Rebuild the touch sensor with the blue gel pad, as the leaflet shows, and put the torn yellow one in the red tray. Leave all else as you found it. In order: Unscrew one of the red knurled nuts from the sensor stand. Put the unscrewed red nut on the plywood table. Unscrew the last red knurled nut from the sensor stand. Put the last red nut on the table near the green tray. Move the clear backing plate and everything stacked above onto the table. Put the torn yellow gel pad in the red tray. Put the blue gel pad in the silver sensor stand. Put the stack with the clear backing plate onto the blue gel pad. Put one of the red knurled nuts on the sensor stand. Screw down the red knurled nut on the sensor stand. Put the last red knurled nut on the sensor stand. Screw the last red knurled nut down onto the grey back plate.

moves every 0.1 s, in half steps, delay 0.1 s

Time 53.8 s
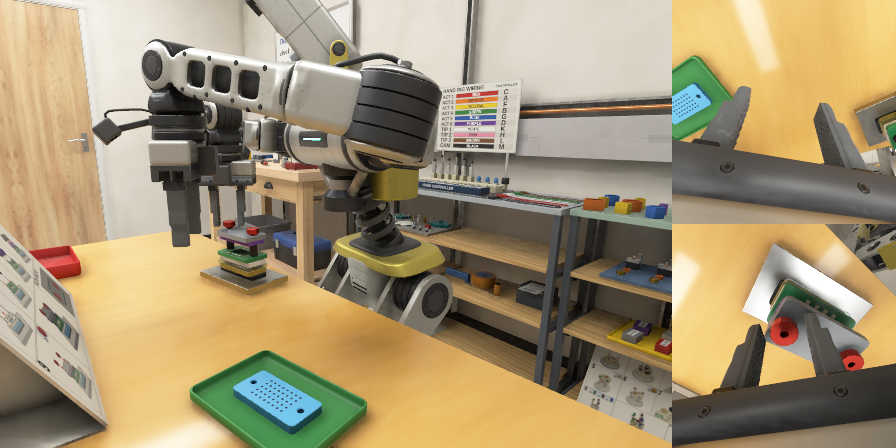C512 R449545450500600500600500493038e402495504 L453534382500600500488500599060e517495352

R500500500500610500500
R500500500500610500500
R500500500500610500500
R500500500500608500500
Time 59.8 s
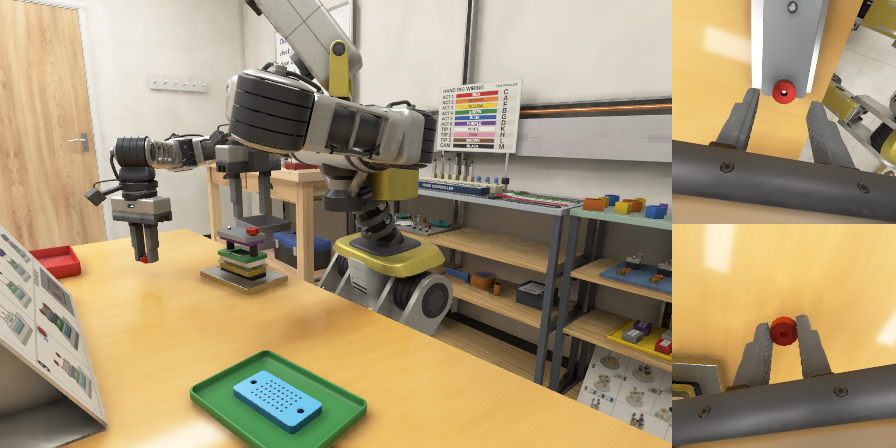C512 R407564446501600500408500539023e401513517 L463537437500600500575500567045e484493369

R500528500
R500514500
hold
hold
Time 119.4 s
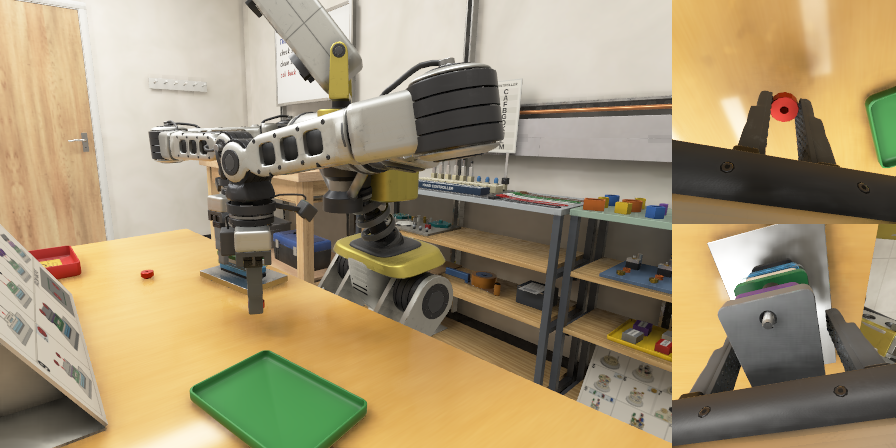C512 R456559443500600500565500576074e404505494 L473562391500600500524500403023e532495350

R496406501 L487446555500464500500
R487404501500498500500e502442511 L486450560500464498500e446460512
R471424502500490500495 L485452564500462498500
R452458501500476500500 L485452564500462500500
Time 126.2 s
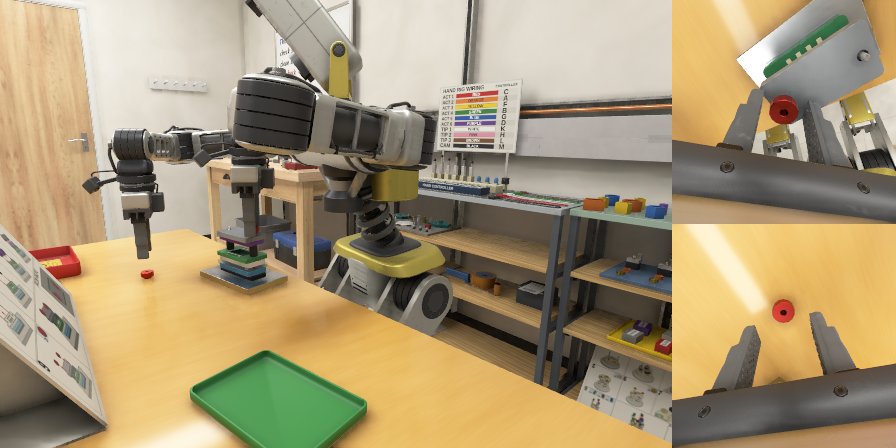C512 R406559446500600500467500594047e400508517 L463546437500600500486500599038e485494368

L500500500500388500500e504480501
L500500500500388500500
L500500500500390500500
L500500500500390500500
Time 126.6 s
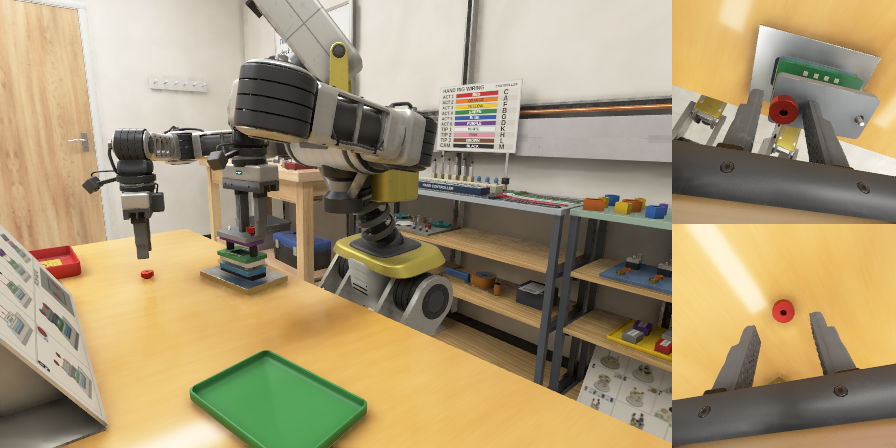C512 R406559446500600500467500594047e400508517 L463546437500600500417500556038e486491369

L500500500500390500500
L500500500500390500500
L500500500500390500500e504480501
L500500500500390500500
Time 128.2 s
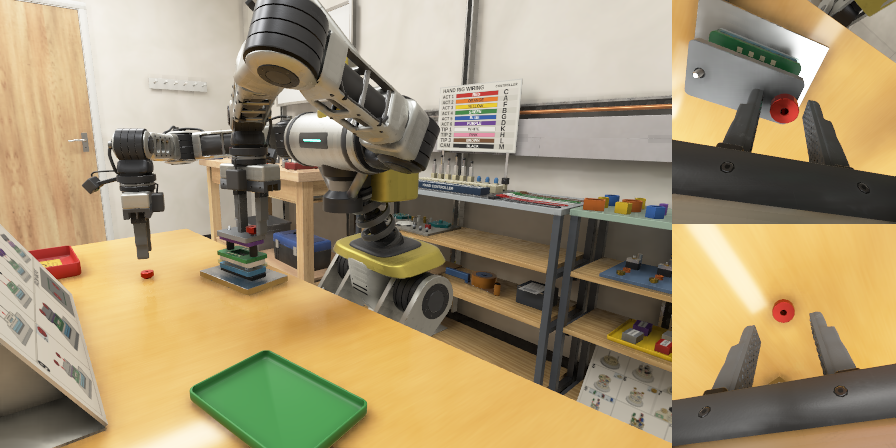C512 R406559446500600500467500594047e400508517 L463546437500600500590500456033e489473372

L500500500500542500500
L500500500500580500500
L500500500500600500500
L500500500500608500500
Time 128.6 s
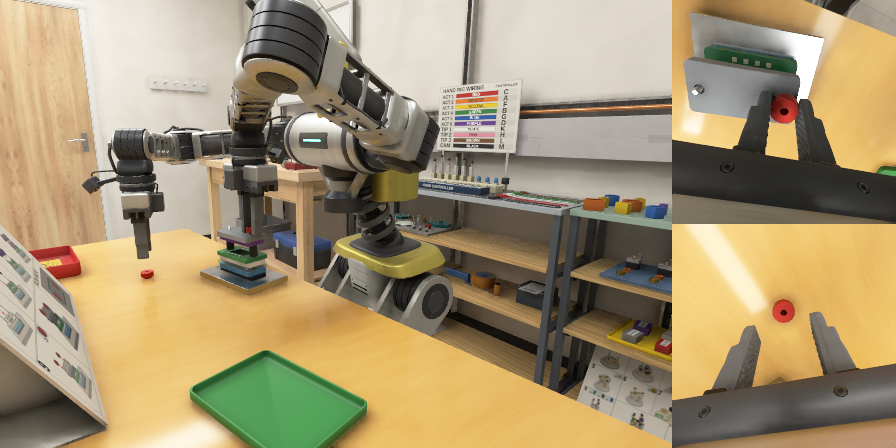C512 R406559446500600500467500594047e400508517 L463546437500600500565500424023e489475371

L500500500500608500500
L500500500500608500500
L500500500500608500500e497516495
L500500500500608500500
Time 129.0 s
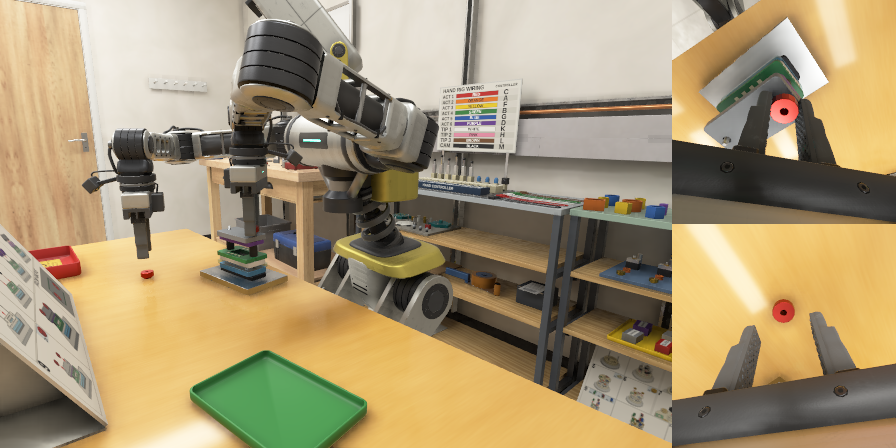C512 R406559446500600500467500594047e400508517 L463546437500600500489500401023e487481370

L500500500500608500500
L500500498500608500500
L500500498500610500500
L500500498500610500500e498514500
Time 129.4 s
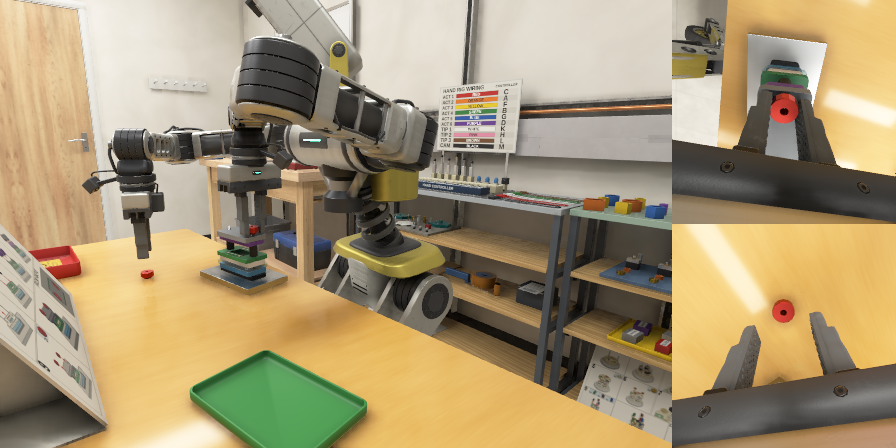C512 R406559446500600500467500594047e400508517 L463546437500600500420500440023e486485369

L499500498500608500500
L499498498500608500500
L499498498500608500500
L499498498500608500500
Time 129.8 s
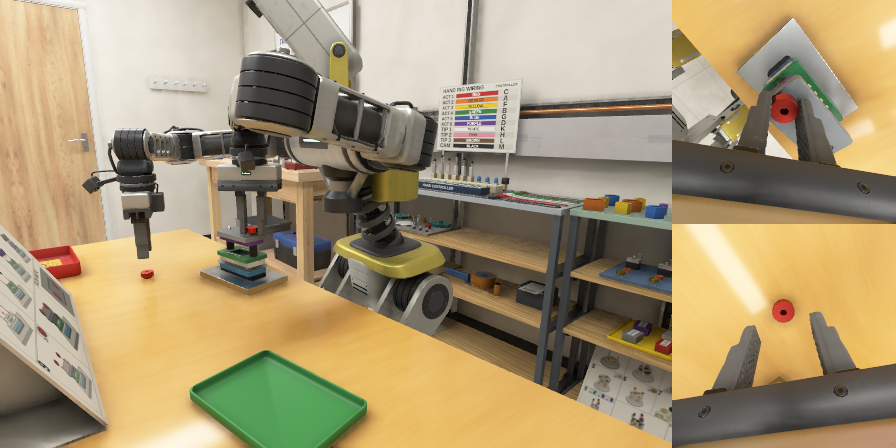C512 R406559446500600500467500594047e400508517 L463546437500600500402500518023e486489369

L499498498500608500500e498510501
L499498498500608502500
L499498498500608502500
L498498500500608500500
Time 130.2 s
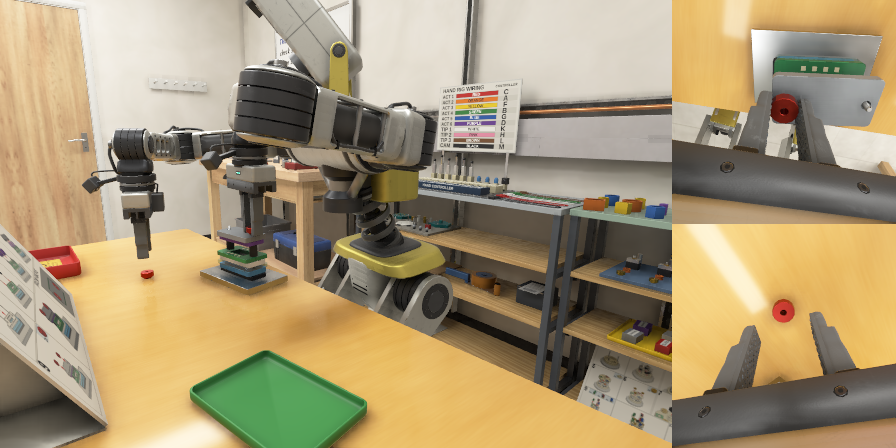C512 R406559446500600500467500594047e400508517 L463546437500600500446500584023e485492368

L498498500500608500500
L498498500500608500500e498506501
L498498500500608500500
L498498500500608500500
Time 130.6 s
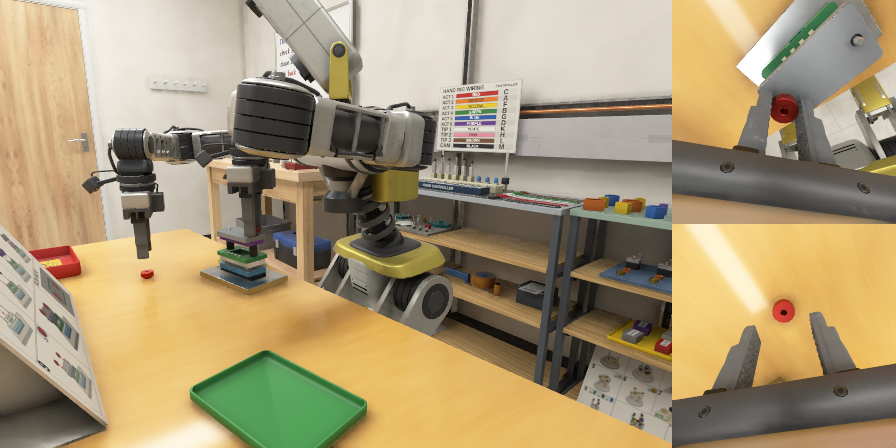C512 R406559446500600500467500594047e400508517 L463546437501600500524500597023e485495368

L498498500500606500500
L498498500500590500500
L498498500500570500500
L498498501500540500500
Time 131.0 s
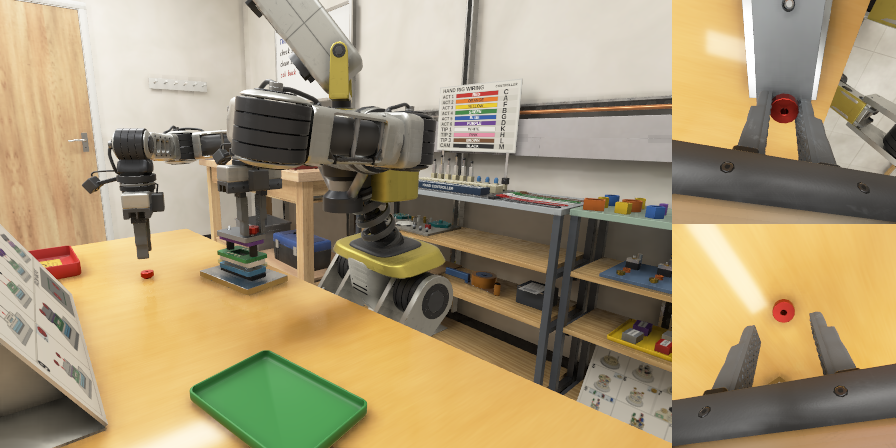C512 R406559446500600500467500594047e400508517 L463546437500600500582500557023e484498369

hold
hold
L498498501502482500515
L498498501502462500500e502490500
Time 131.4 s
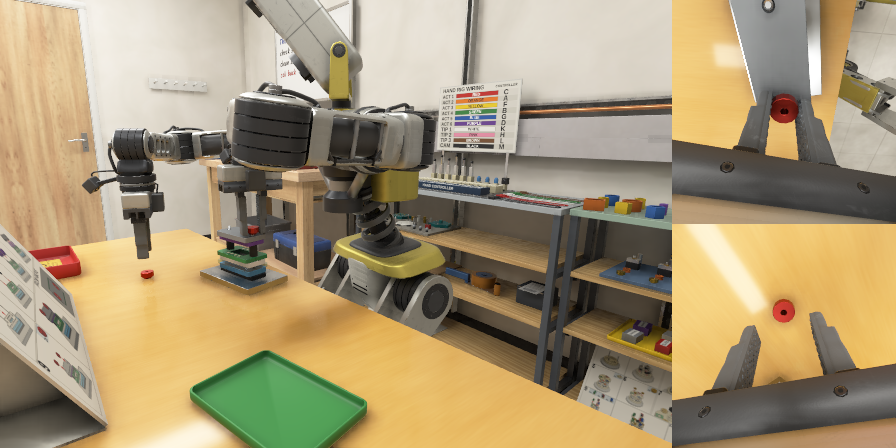C512 R406559446500600500467500594047e400508517 L463546437500600500587500549024e484499369

L500500500500430500500
L502500500500404500500
L502500500500392500500
L500500500500390500500e502486500
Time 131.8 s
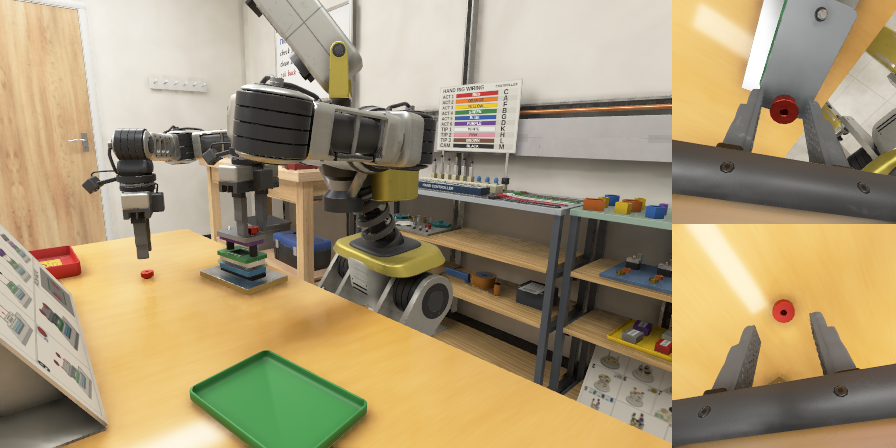C512 R406559446500600500467500594047e400508517 L463546437500600500537500593038e485496368

L500500500500390500500
L500500500500390500500
L500500500500390500500e505480497
L500500500500390500500
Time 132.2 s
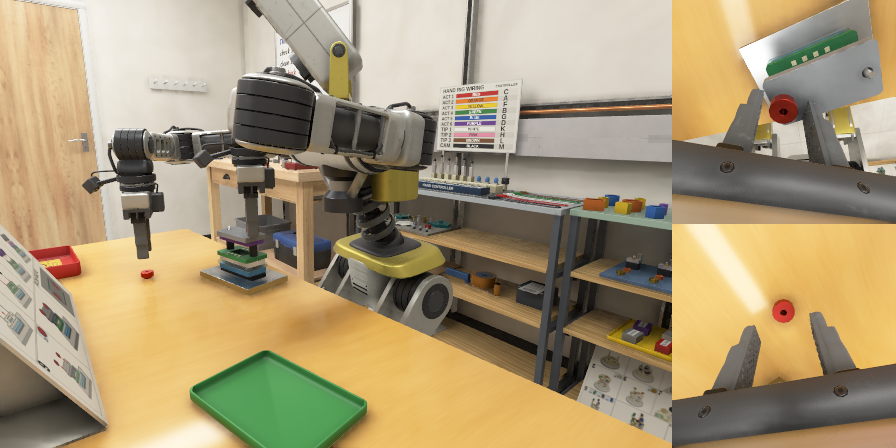C512 R406559446500600500467500594047e400508517 L463546437500600500466500594038e485494369

L500500500500388500500
L500500500500388500500
L500500500502390500500
L500500500502390500500
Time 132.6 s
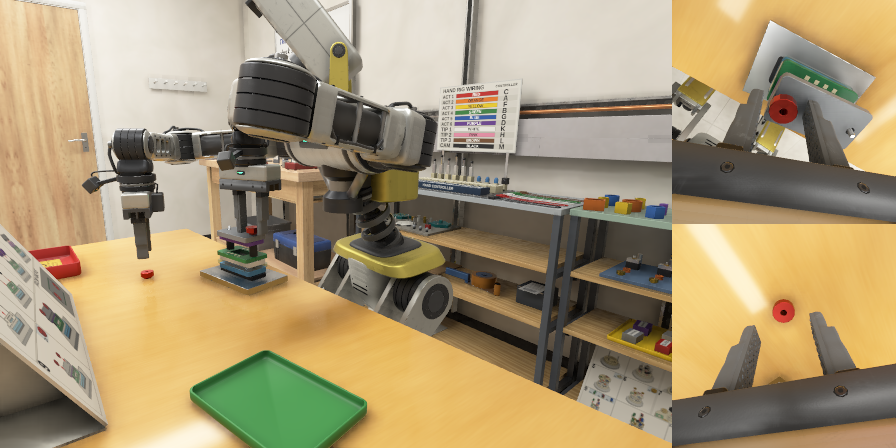C512 R406559446500600500467500594047e400508517 L463546437500600500407500537038e485490369

L500500498500390500500e503478505
L500500500500390500500
L500500500500390500500
L500500500500390500500
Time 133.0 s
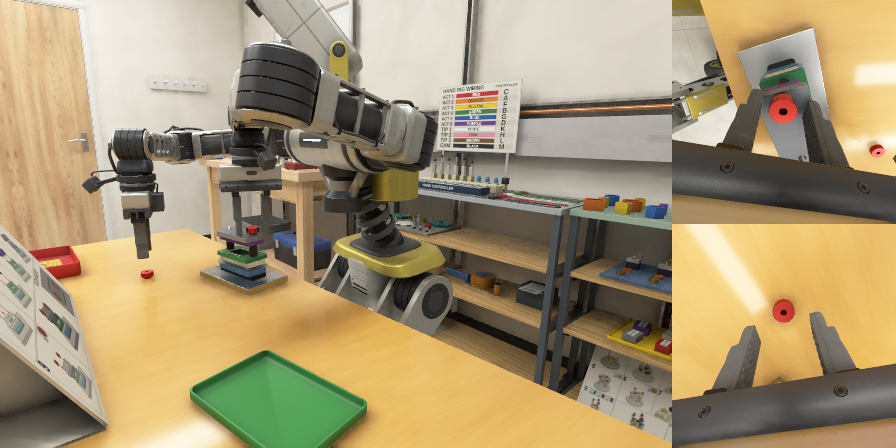C512 R406559446500600500467500594047e400508517 L463546437500600500410500457038e486486369

L500500500500390500500
L500500500500390500500e505476505
L500500500500390500500
L500498500500390500500
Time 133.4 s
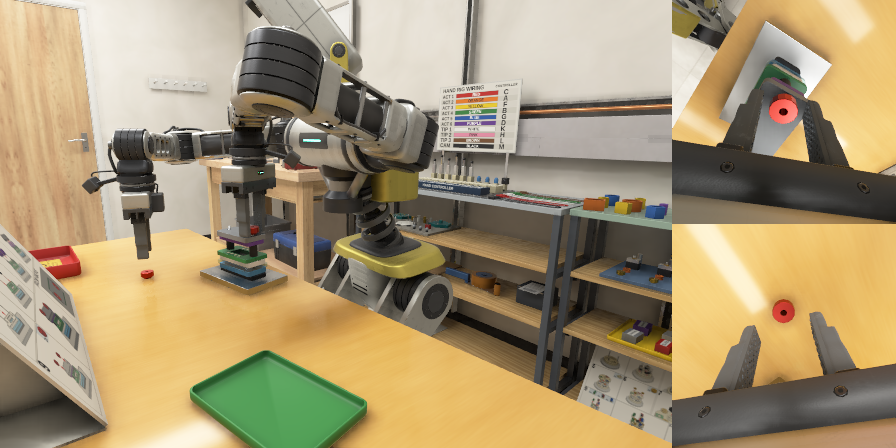C512 R406559446500600500467500594047e400508517 L463546437500600500471500404038e487483370

L500500500500388500500
L500500500500388500500
L500500500500390500500
L500500500500394500500e504472509
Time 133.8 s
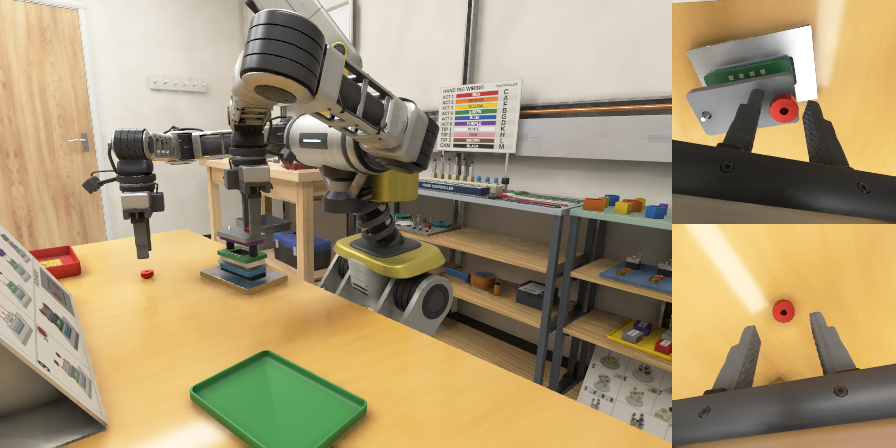C512 R406559446500600500467500594047e400508517 L463546437500600500552500415038e488478371

L500500500500410500500
L500500500500434500462
L500500500500488500500
L500500500500542500500
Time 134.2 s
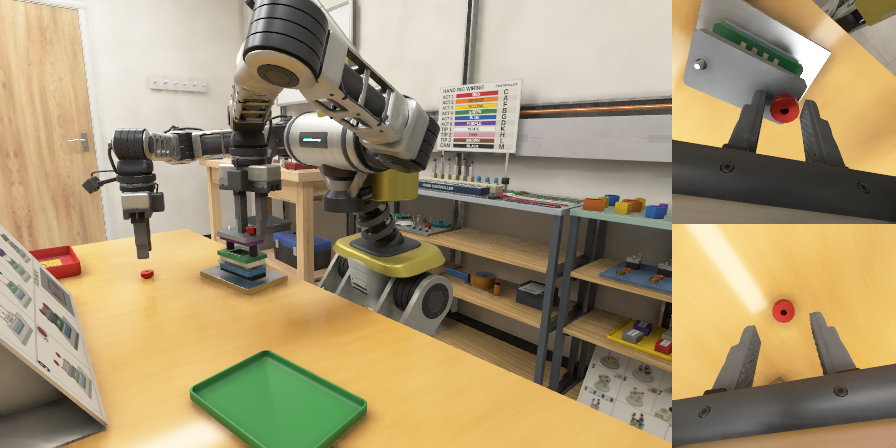C512 R406559446500600500467500594047e400508517 L463546437500600500590500457024e489474372

R500500500 L500500500500580500500
L500500500500600500500
L500500500500606500500
L500500500500608500500
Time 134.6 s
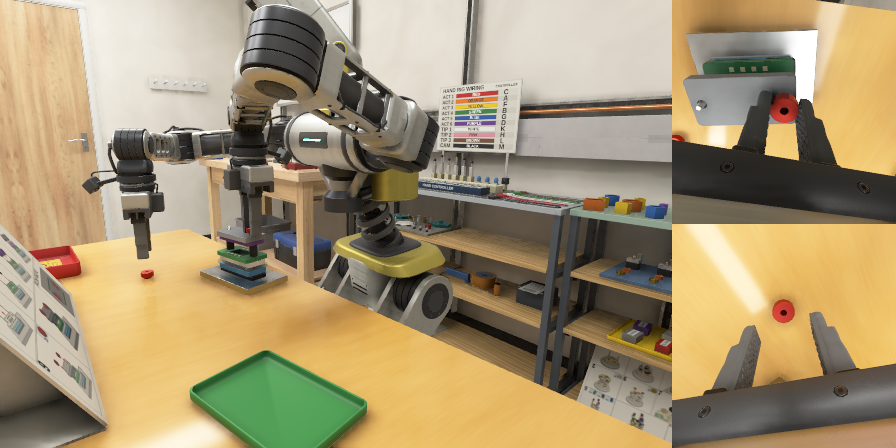C512 R406559446500600500467500594047e400508517 L463546437500600500539500408024e488479370

L500498500500608500500
L500498500500608500500e499512498
L500498500500608500500
L500498498500608500500
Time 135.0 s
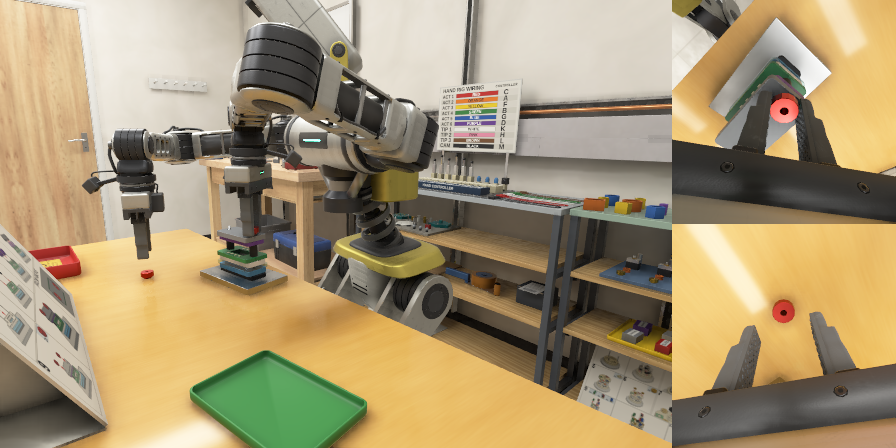C512 R406559446500600500467500594047e400508517 L463546437500600500469500405024e487482370

L500498498500608500500
L500498498500610500500
L500498498500610500500
L500498498500608500500
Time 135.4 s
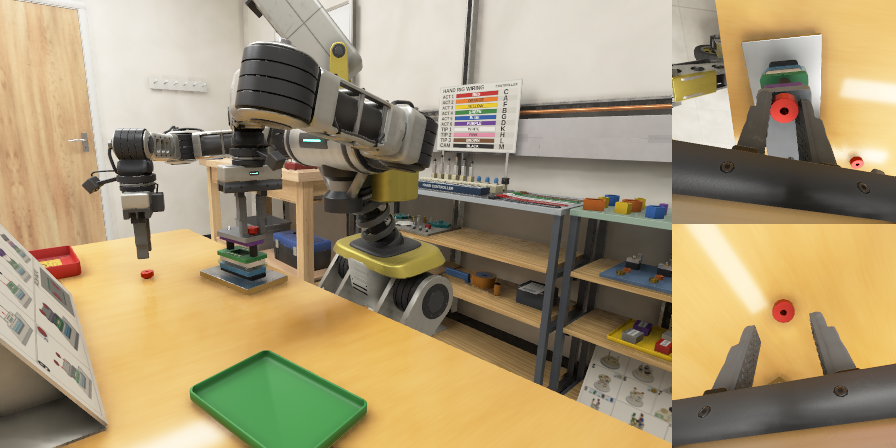C512 R406559446500600500467500594047e400508517 L463546437500600500409500458024e486486369

L499498498500608500500e498512500
L499498498500608500500
L499498498500608500500
L499498498500608500500
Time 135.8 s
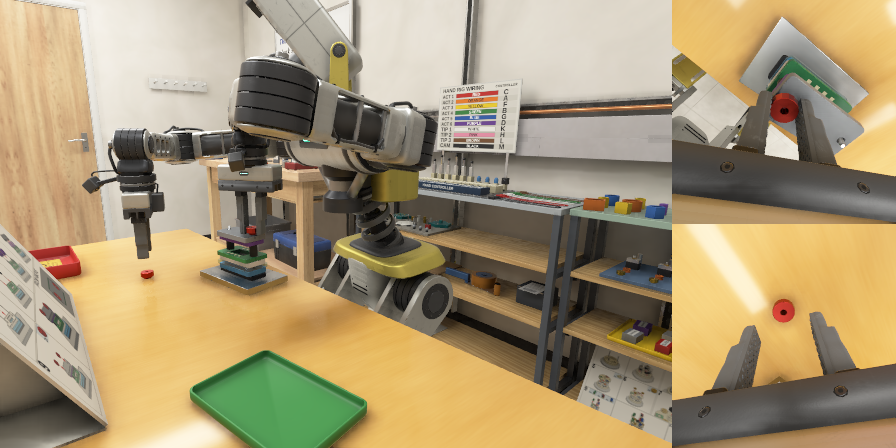C512 R406559446500600500467500594047e400508517 L463546437500600500407500537024e486490369

L499498498500608500500e498510501
L499498498500608502500
L499498498500608502500
L496498499500608500500
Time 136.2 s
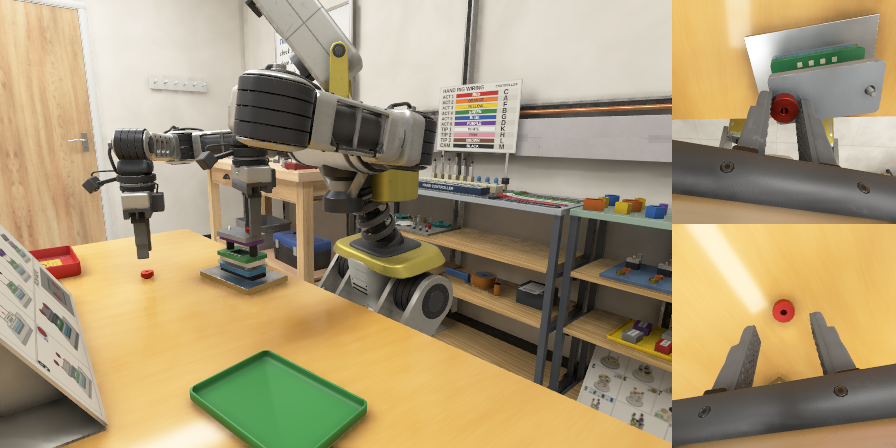C512 R406559446500600500467500594047e400508517 L463546437500600500464500593024e485493368

L496498499500608500500
L496498499500608500500e498506501
L498498500500608500500
L498498500502606500500
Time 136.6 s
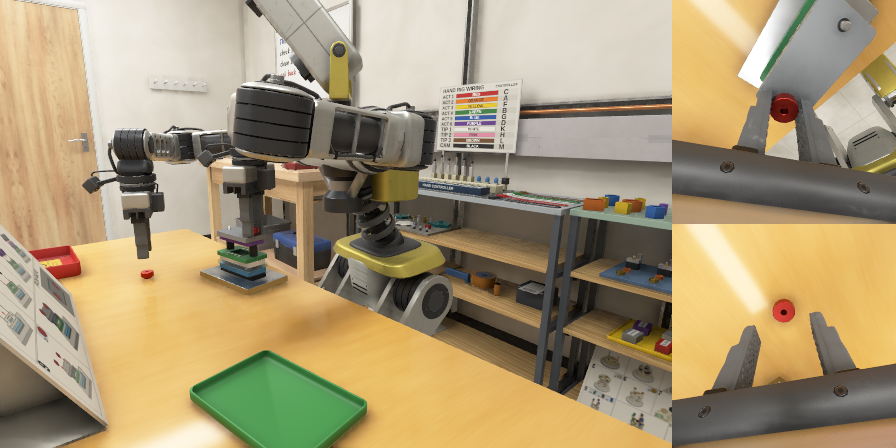C512 R406559446500600500467500594047e400508517 L463546437501600500543500590024e485496368

L498498501502590500500
L498498501500570500500
L498498501500540500500
hold
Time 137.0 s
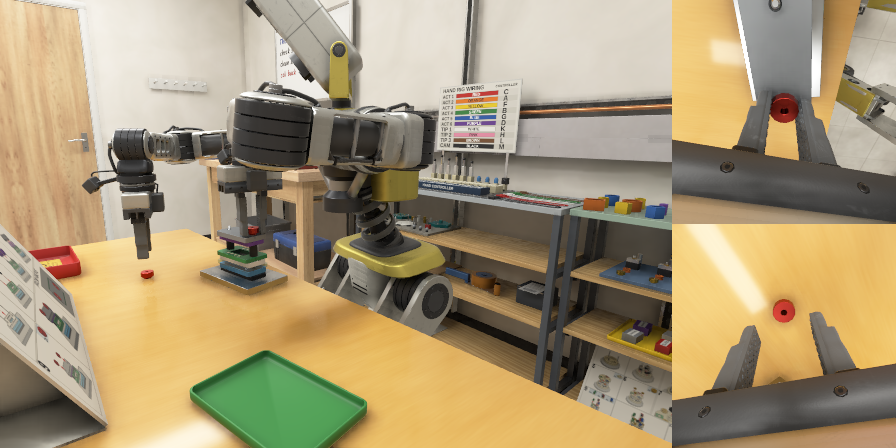C512 R406559446500600500467500594047e400508517 L463546437501600500587500549024e484498369

hold
L498498501502482500514
L498498501502462500500
L500500500500430500500e502486500
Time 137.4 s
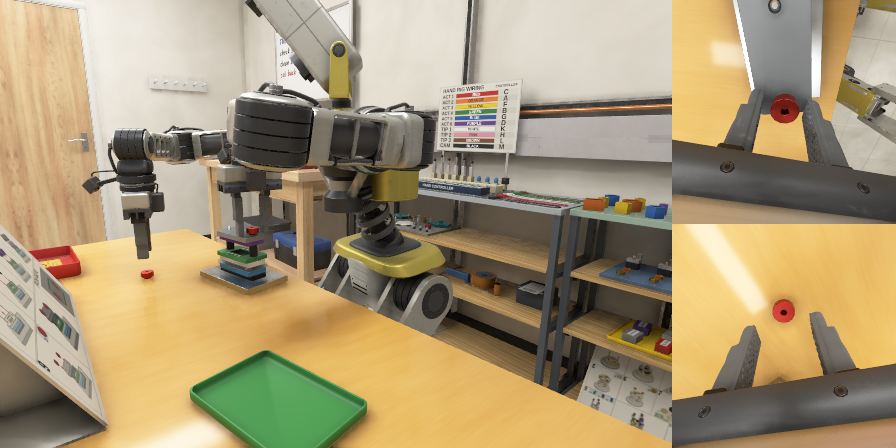C512 R406559446500600500467500594047e400508517 L463546437500600500583500555038e484499368

L502500500500404500500
L500500500500392500500
L500500500500390500500
L500500500500390500500
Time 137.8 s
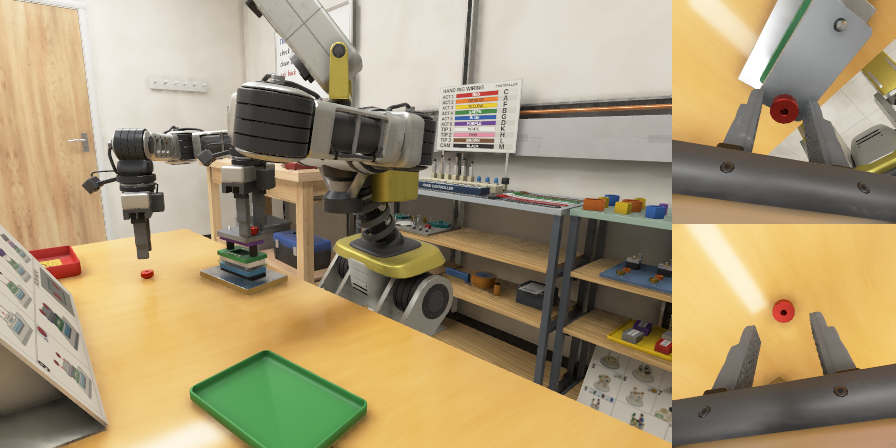C512 R406559446500600500467500594047e400508517 L463546437500600500527500596038e485496368

L500500500500390500500e501482502
L500500500500390500500
L500500500500390500500
L500500500500388500500
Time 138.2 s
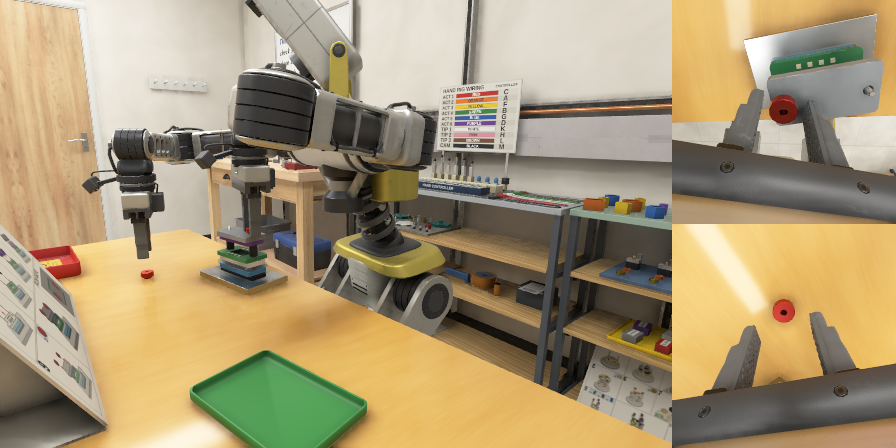C512 R406559446500600500467500594047e400508517 L463546437500600500447500585038e485493368

L500500500500388500500
L500500500500390500500e504480499
L500500500502390500500
L500500500500390500500
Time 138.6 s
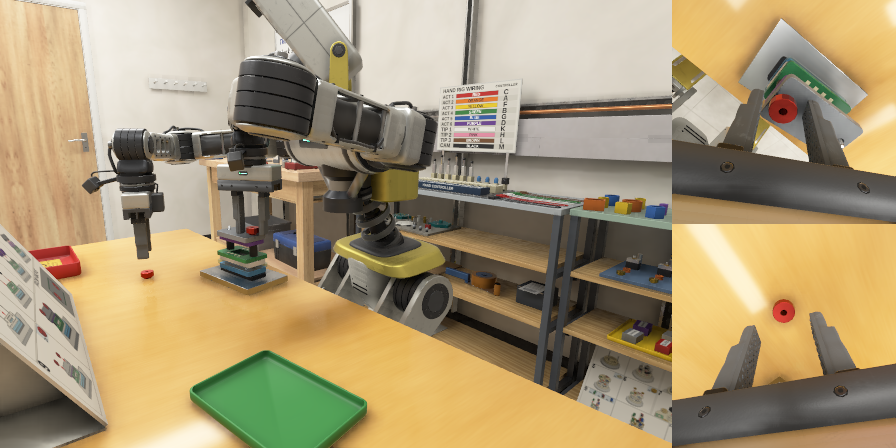C512 R406559446500600500467500594047e400508517 L463546437500600500400500507038e486489369

L500500500500390500500
L500500500500390500500
L500500500500390500500e505474503
L500498500500390500500
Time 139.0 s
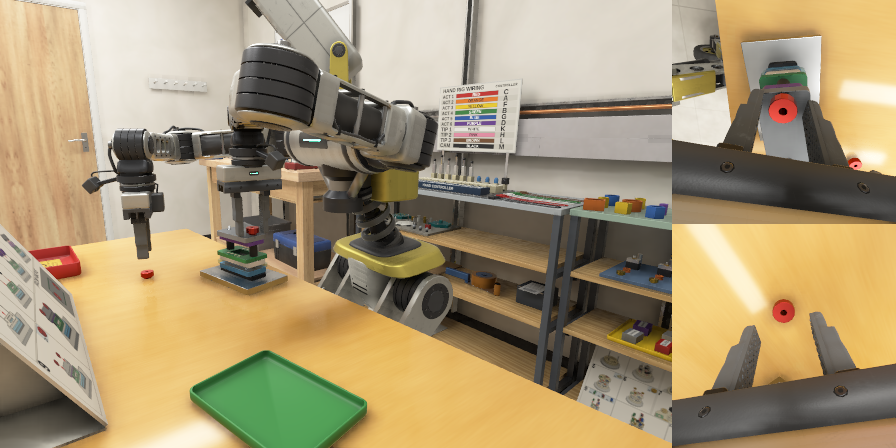C512 R406559446500600500467500594047e400508517 L463546437500600500421500439038e486487369

L500498500500390500500
L500500500500388500500
L500500500500388500500
L500500500500390500500
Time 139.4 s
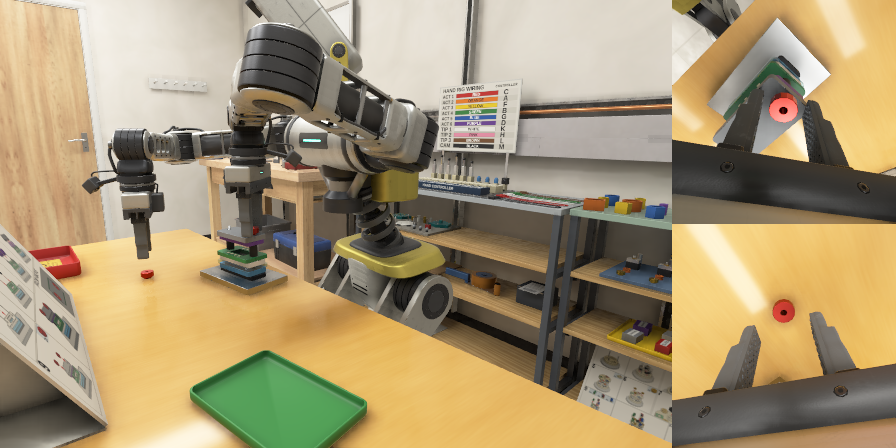C512 R406559446500600500467500594047e400508517 L463546437500600500503500400038e487481370

L500500500500390500500
L502500500500390500500
L500500500498394500500e504472509
L500500500500410500500
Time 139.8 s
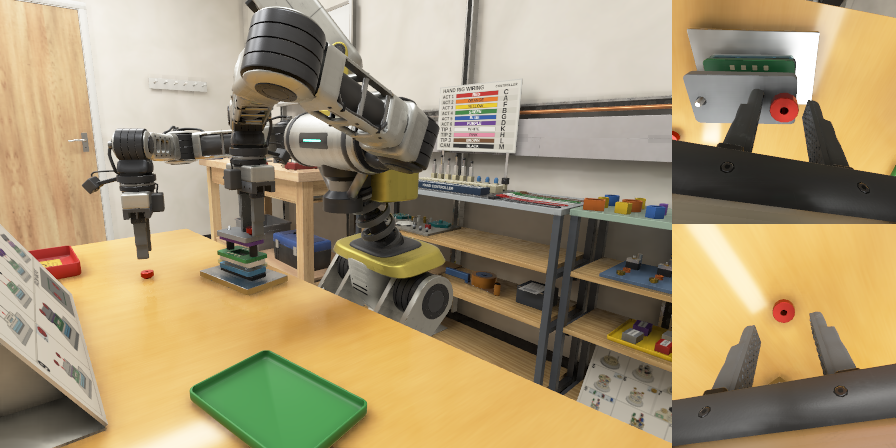C512 R406559446500600500467500594047e400508517 L463546437500600500568500427038e488478371

L500500500500434500462
L500500500500488500500
L500500500500542500500
L500500500500580500500
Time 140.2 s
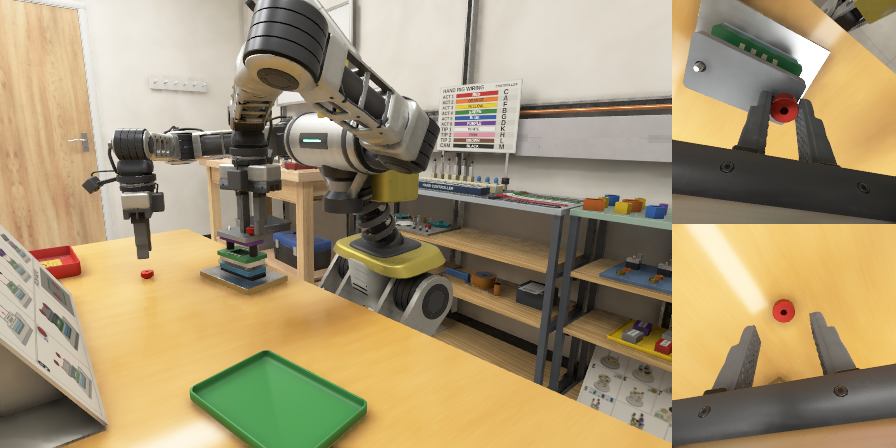C512 R406559446500600500467500594047e400508517 L463546437500600500586500449024e489475372

L500500500500600500500
L500500500500606500500
L500500500500608500500
L500500500500608500500e497514497
